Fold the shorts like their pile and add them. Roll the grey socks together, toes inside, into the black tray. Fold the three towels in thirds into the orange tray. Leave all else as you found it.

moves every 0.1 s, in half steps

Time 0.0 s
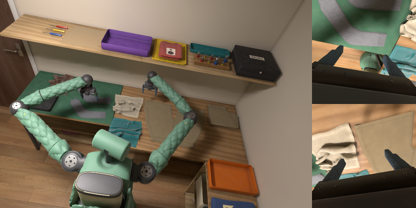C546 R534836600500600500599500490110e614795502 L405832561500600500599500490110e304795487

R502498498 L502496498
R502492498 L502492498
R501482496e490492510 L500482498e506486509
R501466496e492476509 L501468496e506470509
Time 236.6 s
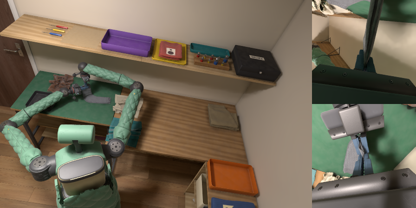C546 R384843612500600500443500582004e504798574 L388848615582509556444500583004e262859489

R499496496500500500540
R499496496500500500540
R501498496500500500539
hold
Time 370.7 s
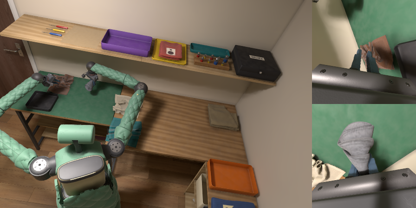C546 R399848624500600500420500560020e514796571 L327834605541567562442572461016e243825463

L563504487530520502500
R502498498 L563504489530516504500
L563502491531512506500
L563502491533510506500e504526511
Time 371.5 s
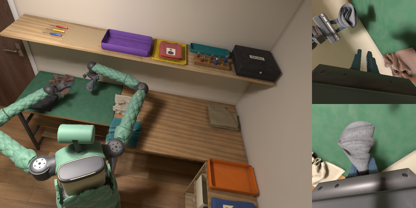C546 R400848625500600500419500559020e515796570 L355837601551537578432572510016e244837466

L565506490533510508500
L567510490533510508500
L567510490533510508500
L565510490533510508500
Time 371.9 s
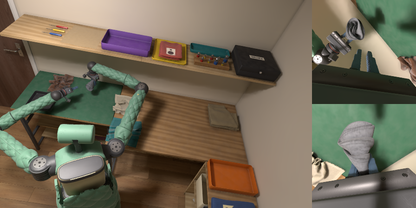C546 R400848625500600500419500559020e515796570 L367839600554523581429564529016e248849471

L559508489531508508500
L552508492525506507500
L536504494518504503500
L522500494512504502500
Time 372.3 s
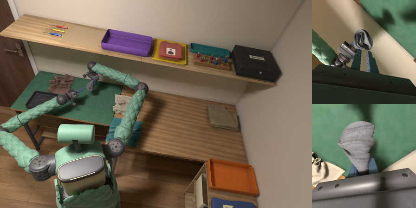C546 R400848625500600500419500559020e515796570 L380841598558509581428551546016e253862476

L511498496
hold
hold
L498498498
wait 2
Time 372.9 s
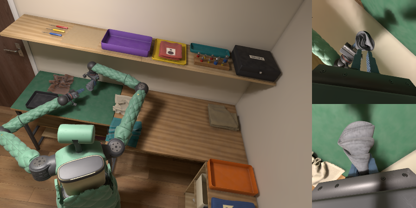C546 R400848625500600500419500559020e515796570 L381842598559507581428550548016e254863476

R498496498 L496498497
R496496497
L496498497
hold
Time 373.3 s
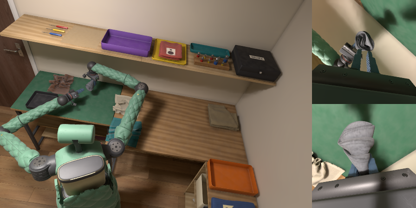C546 R400848625500600500419500559020e515796571 L381842598559507581428550548016e253863476

hold
hold
L502496498502500500500
L506498501502498500500
L509500506502496498500
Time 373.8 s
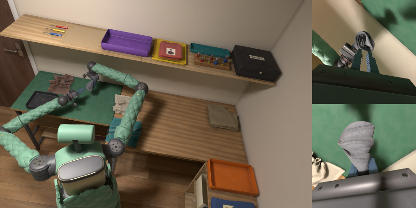C546 R400848625500600500419500559020e515796571 L382842599558507581427550548016e254864477

L512502510502494498500
L516502513502492498500
L517500515504492499500
L517502515505490497500
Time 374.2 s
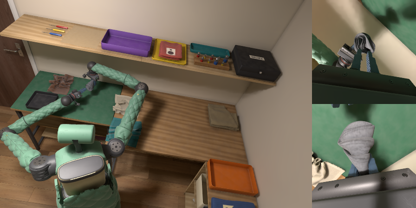C546 R400848625500600500419500559020e515796571 L385843602554504584425549545016e259872481

L517502515505490497500
L516504513502492498500
L512498510502494498500
L509498506502494498500
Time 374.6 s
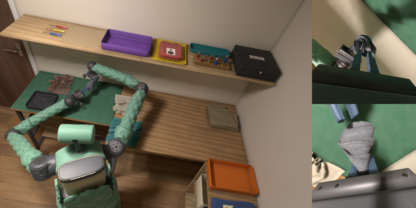C546 R400848625500600500419500559020e515796571 L388844606549502587424550541016e266879485

L508498501
hold
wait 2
L498498500
L500500500
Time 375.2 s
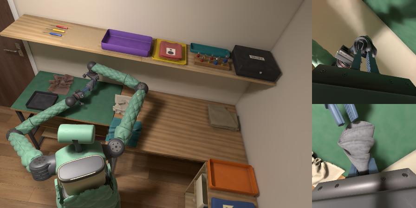C546 R400848625500600500419500559020e515796571 L389844606548501588423550541016e268881486

L502502500
L504502503
L505500505
L505496507
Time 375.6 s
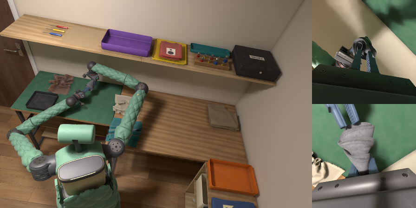C546 R400848625500600500419500559020e515796571 L390845607548501588423550541016e269882487

L505496507
L505496505
L504496503
hold
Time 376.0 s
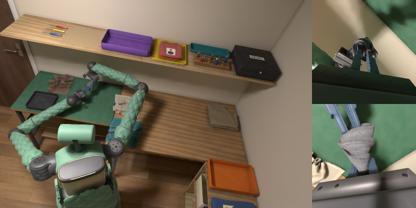C546 R400848625500600500419500559020e515796571 L391845609548501588423550541016e270882488

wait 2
L500498498
hold
L499496496
L499494496
L501492494
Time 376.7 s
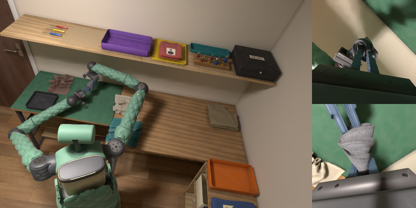C546 R400848625500600500419500559020e515796571 L391845609548501588423550541016e270882488

hold
L501494494
L503494496
L502494500
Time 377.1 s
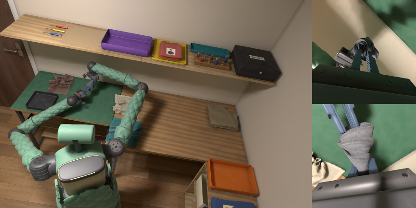C546 R400848625500600500419500559020e515796571 L392844608548501588423550541016e270881489

L504494503
L504496503
L502496502
L502496502
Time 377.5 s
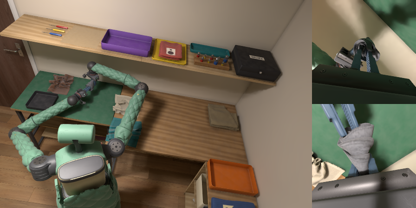C546 R400848625500600500419500559020e515796571 L392844610548502588423550541016e271881489

hold
L500496500
hold
hold
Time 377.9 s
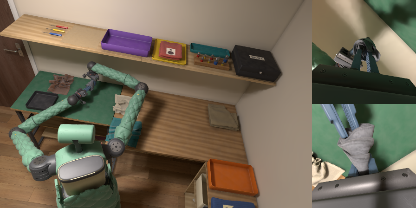C546 R400848625500600500419500559020e515796571 L393844610548501588423550541016e271881490

L498498498
L498500498
L498502500
L498502502
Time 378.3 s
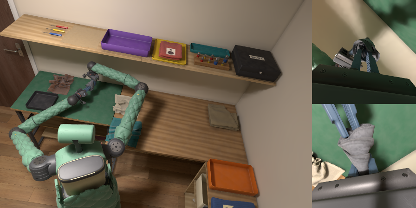C546 R400848625500600500419500559020e515796571 L392844610548501588423550541016e271881490

L499500504
L501500506
L503498507
L503498507
